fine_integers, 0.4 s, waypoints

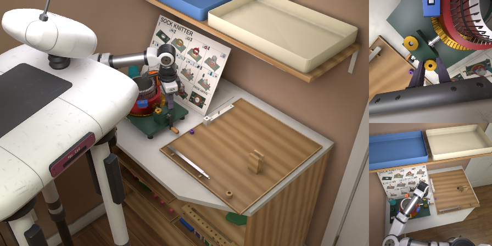R 656 22 106, 1 0 -100, 64 77 0, 27. Base. Camera -428 -785 1179, 62 42 -66, 55 -84 -2
65597,2166,10622,10737,29455,-1,2671,0,0,0

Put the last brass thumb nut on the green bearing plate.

65559,2145,10482,11091,29341,18,4171,-8,0,1
